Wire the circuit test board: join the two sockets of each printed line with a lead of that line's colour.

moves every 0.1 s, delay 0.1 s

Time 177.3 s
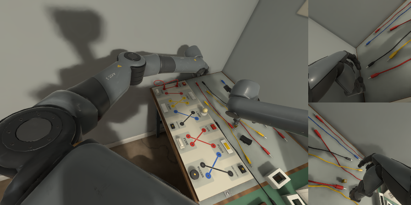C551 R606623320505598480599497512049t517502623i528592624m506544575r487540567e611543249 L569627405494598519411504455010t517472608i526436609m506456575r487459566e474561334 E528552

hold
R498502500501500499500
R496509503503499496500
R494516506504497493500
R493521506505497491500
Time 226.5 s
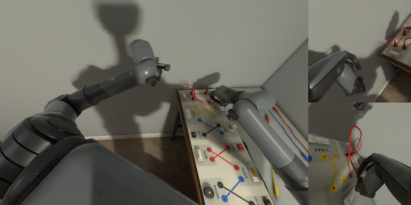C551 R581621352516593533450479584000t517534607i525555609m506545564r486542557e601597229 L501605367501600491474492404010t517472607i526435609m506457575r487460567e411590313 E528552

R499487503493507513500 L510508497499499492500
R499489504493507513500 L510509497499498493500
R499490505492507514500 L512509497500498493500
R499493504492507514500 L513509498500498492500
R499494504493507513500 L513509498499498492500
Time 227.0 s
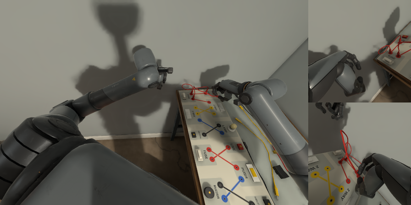C551 R581614354493598518467481592000t517534607i525555609m506545564r486542557e601593236 L509609365515599491476495403010t517472607i526435609m506457575r487460566e413595310 E528552

R499496504493507513500 L512509498499499493500
R499496504493507514500 L512509498499499492500
R498499504492508514500 L512509498500498492500
R498500504492508513500 L513508499500498492500
R497502503493507513500 L512508499499499492500
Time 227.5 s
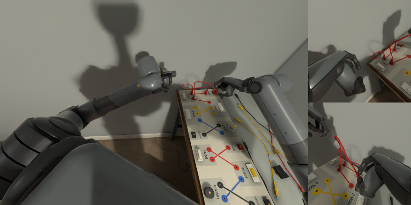C551 R580612356469595507485488598000t517534607i525555609m506545564r486542557e600592241 L517613364529595491478497402010t517472607i526435609m506457575r487460566e416600307 E528552

R498503503493507514500 L511508499499499492500
R498505503493508514500 L510507499500498493500
R497508503493508513500 L509507499500498493500
R497510502493508513500 L507506500499499492500
R497511501493508514500 L506505500499499492500e514505503
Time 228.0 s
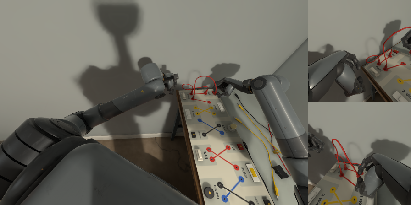C551 R579615358446584501501500600000t517534607i525555609m506545564r486542557e597593244 L525616364541591491480499402010t517472607i526435609m506457575r487460566e419604304 E528552

R497513501493507514500 L504504499499499492500
R498514501493507513500 L502504500499499492500
R497514500494507511500 L500503500500499494500
R498512499496505508500 L499502500500499496500
R498507498497503505500
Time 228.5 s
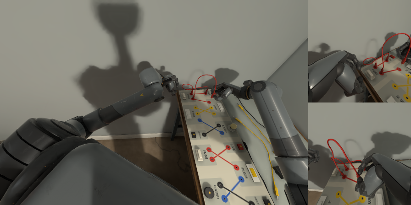C551 R578621359426568500512514598000t517534607i525555609m506545564r486542557e594596245 L528618364552585491482501402010t517472607i526435609m506457575r487460566e419607300 E528552

hold
hold
hold
R498506499501500499500i500494496
R499511500t502506498
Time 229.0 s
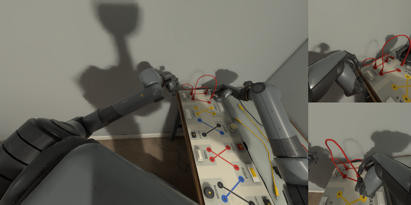C551 R578622359424566500513516598000t517534607i525555609m506545564r486542557e593597245 L528618364553584491482501402010t517472607i526435609m506457575r487460566e419607299 E528552

R499512500i500493496
R499508500
R500507499500500500500t501506498
R501505499
R500504499
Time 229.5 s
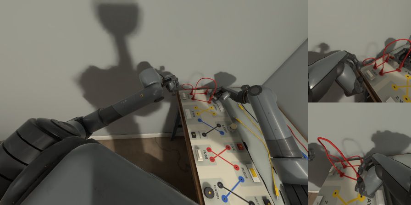C551 R578627359424565500513515598000t517534608i525555609m506545564r486542557e592598245 L528618364553584491482501402010t517472607i526435609m506457575r487460566e419607299 E528552

R499503499500500498500
R499502499500500491500
R500500499501500486500
R499500499501500490500
hold
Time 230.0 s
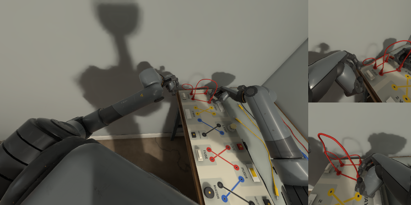C551 R579628359434575501515512598000t517534608i525555608m506545564r486542557e593598244 L528617364553584491482501402010t517472607i526435609m506457575r487460566e419607300 E528552

hold
Rt502508497
Rt502507497
hold
hold
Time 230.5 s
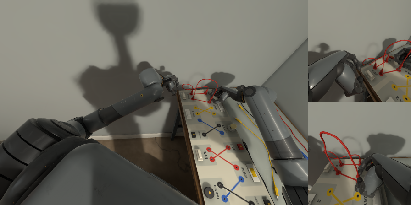C551 R579628359434575501515512598000t517534608i525555608m506545564r486542557e593598244 L528618364553584491482501402010t517472607i526435609m506457575r487460566e419607300 E528552

R498500499500500495500
R498500499500500490500t501506497i499495497
R498499499501500487500
R499499500501500486500t501505498i500496498
R499500500500500486500
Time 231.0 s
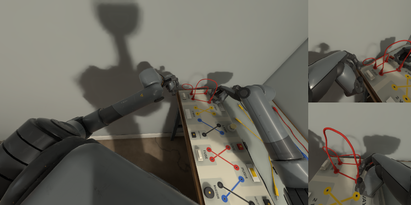C551 R580628359446584502517508598000t517534608i525555608m506545564r486542557e594597243 L528618364553584491482501402010t517472607i526435609m506457575r487460566e419607300 E528552

R498499499500500487500
R498500499501500492500
hold
hold
hold
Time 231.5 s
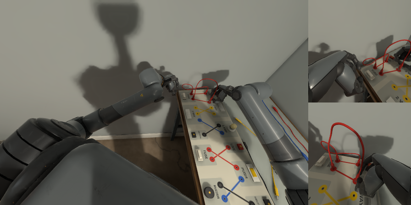C551 R580628359459591503518505598000t517534608i525555608m506545564r486542557e594597243 L528617364553584491482501402010t517472607i526435609m506457575r487460566e419607300 E528552

hold
hold
hold
R498502500
hold
R498501499
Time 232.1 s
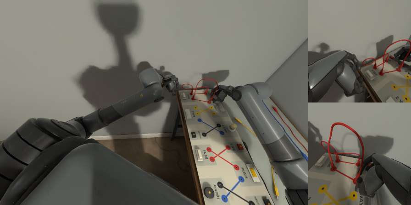C551 R580628359459591503518505598000t517534608i525555608m506545564r486542557e594597243 L528617364553584491482501402010t517472607i526435609m506457575r487460567e419607300 E528552

hold
hold
hold
R498502500
R498504500t501508497i499494497m500500501r500500501
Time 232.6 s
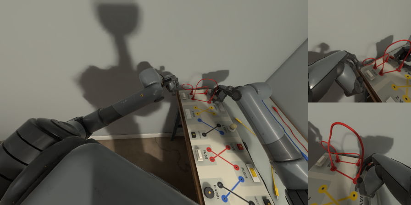C551 R580628359459591503518505598000t517534608i525555608m506545564r486542557e594597243 L528618364553584491482501402010t517472607i526435609m506457575r487460566e419607300 E528552

R498506499t502512494i499490494
R498507499t503515492i499488492
R498506499t504518491i499486491
Rt502508497i500493496m500500499r500501499
R498501499
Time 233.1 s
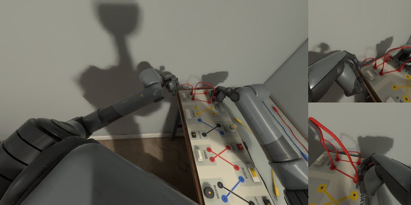C551 R580630359459591503518505598000t517541605i524550606m506545565r487542557e594598243 L528618364553584491482501402010t517472607i526435609m506457575r487460566e419607299 E528552

Ri500492496
hold
Rt502508496i499491495
hold
Rt502508496
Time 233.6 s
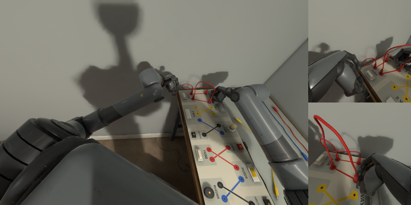C551 R580631359459591503518505598000t517541606i524550607m506545564r486543556e594598243 L528618364553584491482501402010t517472607i526435609m506457575r487460566e419607299 E528552

R498500499t502504498i500496497m500500502r500499502
Rt501496500i501505500m500500506r500499505
Rt501491502i501511502m500498508r500497508
Rt500491502i501511502m500499508r500498507
Rm500500506r500499505
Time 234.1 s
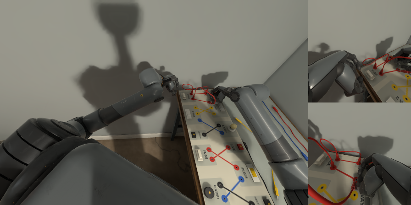C551 R580630359459591503518505598000t518535607i525557608m506543571r487541563e594598243 L528618364553584491482501402010t517472607i526435609m506457575r487460567e419607300 E528552

hold
hold
hold
R498500499
hold
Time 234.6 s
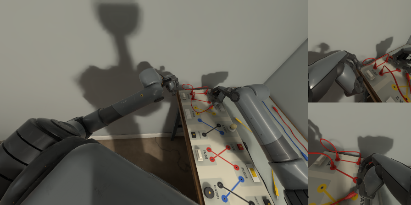C551 R580630359459591503518505598006t517531608i525562609m506544575r487540566e594598243 L528618364553584491482501402010t517472607i526435609m506457575r487460566e419607300 E528552

R498499499
R498498499499500498500
R498495499500500495500
R497493499500499492500
R495493499500499491500
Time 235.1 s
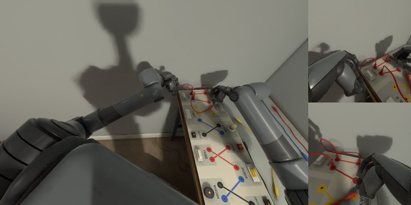C551 R580629359463593503518504598006t517531608i525562609m506544575r487540566e594597243 L528618364553584491482501402010t517472607i526435609m506457575r487460566e419607299 E528552

R495493499500500491500
R496494499500500491500e506493501
R496494499500500492500
R497496499500500495500
R498500499
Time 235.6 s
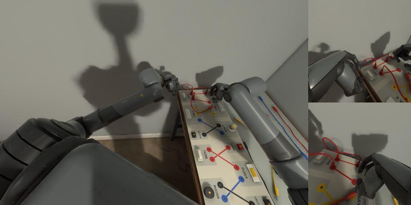C551 R579625359478598503518501598006t517531608i525562609m506544575r487540566e595595244 L528617364553584491482501402010t517472607i526435609m506457575r487460566e419607300 E528552

hold
hold
R498500499t500498500i500502500
R499498499500499499500t500497500i500503500
R506493499500496498500
R512487500501493496500
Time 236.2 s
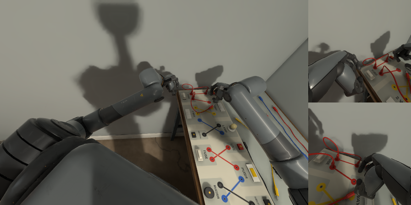C551 R580624359480598503517501599009t517529608i525564609m506544575r487540566e596595244 L528617364553584491482501402010t517472607i526435609m506457575r487460566e419607300 E528552

R513485498501490493500
R509487496501487492500
R502491493502486492500
R496494492502487491500
R493498490502487490500
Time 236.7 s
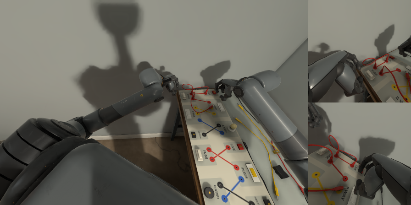C551 R585618357492600503495496600010t517528608i526565609m506544575r487540566e600589244 L528617364553584491482501402010t517472607i526435609m506457575r487460566e419607299 E528552

R491499490502487490500
R491502491502487490500
R492505493502488491500
R494507495502490492500
R496507497501492493500
